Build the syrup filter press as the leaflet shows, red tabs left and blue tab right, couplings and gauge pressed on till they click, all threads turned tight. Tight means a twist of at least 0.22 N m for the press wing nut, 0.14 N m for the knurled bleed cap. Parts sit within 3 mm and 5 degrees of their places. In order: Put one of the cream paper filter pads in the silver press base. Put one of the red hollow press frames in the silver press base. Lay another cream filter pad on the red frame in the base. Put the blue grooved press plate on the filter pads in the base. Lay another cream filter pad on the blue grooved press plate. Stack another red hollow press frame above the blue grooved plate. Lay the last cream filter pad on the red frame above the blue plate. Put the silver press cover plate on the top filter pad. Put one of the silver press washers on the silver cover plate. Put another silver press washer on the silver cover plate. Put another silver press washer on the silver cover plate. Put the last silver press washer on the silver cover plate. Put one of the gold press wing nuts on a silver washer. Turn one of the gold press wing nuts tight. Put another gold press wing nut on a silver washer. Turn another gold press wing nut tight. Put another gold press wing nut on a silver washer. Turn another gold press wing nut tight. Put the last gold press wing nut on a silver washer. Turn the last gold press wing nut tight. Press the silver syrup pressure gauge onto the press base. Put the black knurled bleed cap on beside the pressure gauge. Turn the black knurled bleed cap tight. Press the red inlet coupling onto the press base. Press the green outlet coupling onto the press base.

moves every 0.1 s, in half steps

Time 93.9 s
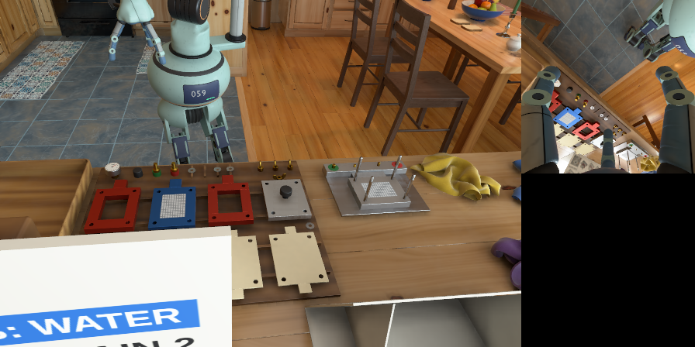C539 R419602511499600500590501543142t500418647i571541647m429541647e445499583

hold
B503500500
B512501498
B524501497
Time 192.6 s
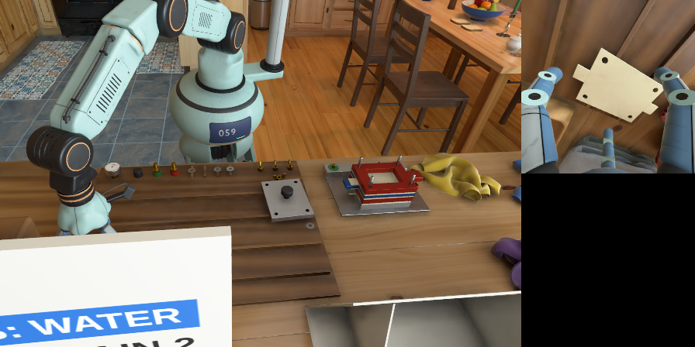C539 R420657377500600500511500401142t500421647i568540646m432540647e449555449

R502538501
R502536501
R500532500
R500524500
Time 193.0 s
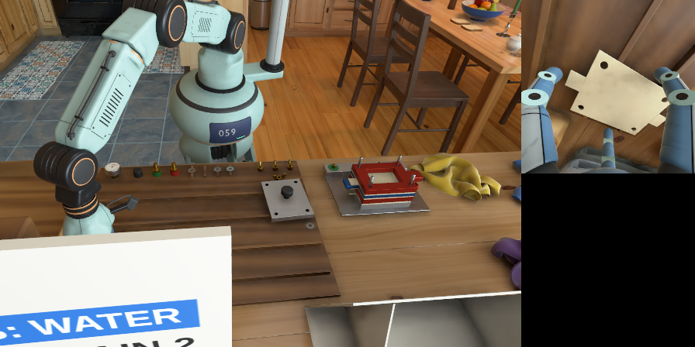C539 R420664377500600500511500401142t500421647i568540646m432540647e449559447

R500514500
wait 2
R500500500t500506500i495497500m505497500
Rt500510500m509495500
Rt500504500i496497500m504498500
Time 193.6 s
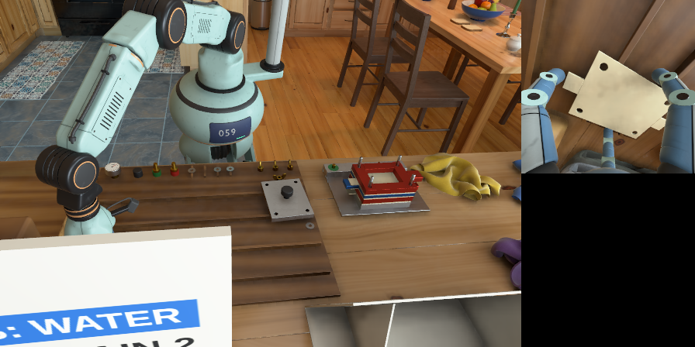C539 R420665377500600500511500401132t500427647i564537647m436537647e449560447

Rt500502500i496497500m503498500
Ri496498500m502499500
Rt500502500
Rt500503500i500501500m499501500
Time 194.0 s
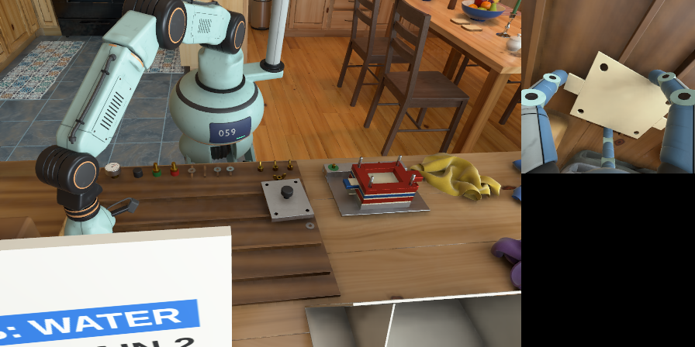C539 R420665377500600500511500401127t500429647i562535646m438535647e449560447

Rt500502500i494497501m505498501
Rt500501501i494496502
Rt500502501i493496501m506496501
Ri494498501m505497501
hold
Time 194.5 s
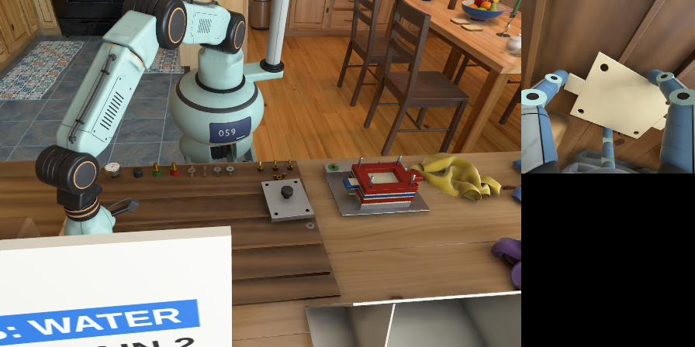C539 R420665377500600500511500401124t500430647i561534647m438534647e449560447

Ri495499501
R500496500
R500476500
R502454501i495498501
R513438507500498500500
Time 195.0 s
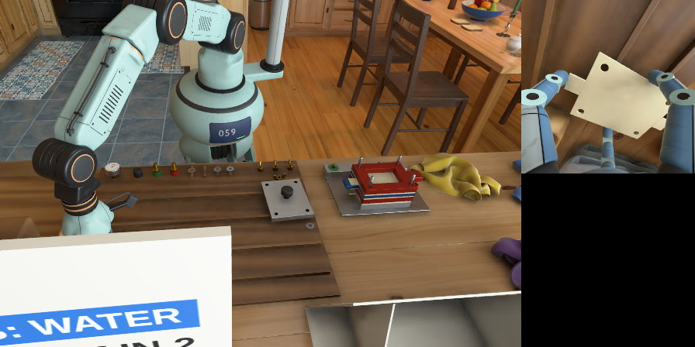C539 R420660377500600500511500401125t500430647i561534647m438534647e449557448

R529432511500492500500
R558446522500484500500
R586472535500476500500
R602484539502472501500
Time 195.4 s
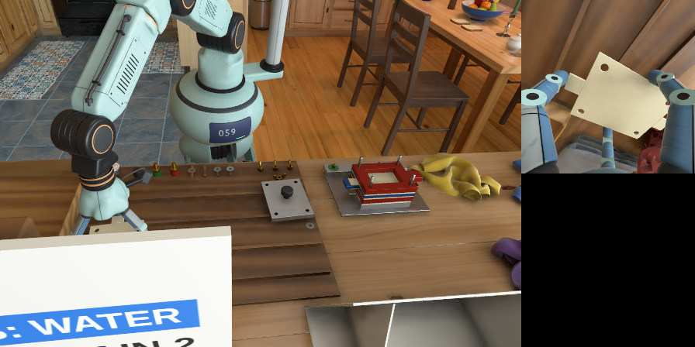C539 R432649382500600499522499403125t500430647i561534647m438534647e457543453

R604486540503470500500
R602488539501472498500
R602488539501472498500
R602488539501472498500
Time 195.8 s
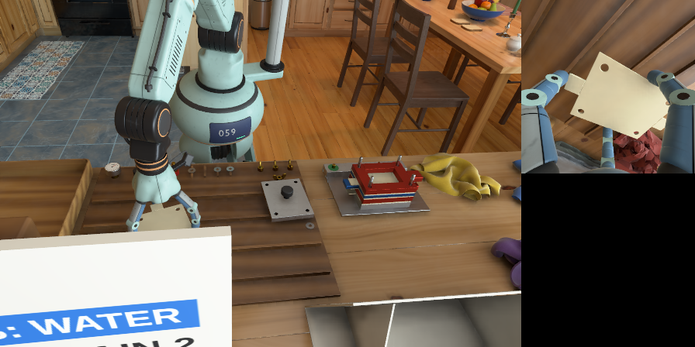C539 R455647390500600499543500410125t500430647i561534647m438534647e469532459

R602488539501472498500
R601486541501472498500
R603486542501472498500
R602488539500472500500
